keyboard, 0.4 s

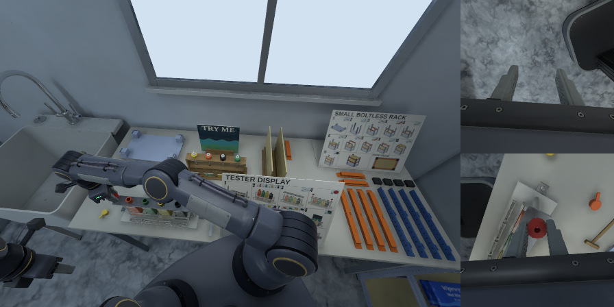R -458 655 295, 2 100 1, -48 0 88, 25. L -500 616 51, 0 100 1, 100 0 -9, 52. Base. Head -25 52. Camera 799, 0 79 61, 100 0 0

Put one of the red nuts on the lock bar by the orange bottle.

R> a1 w1 x9
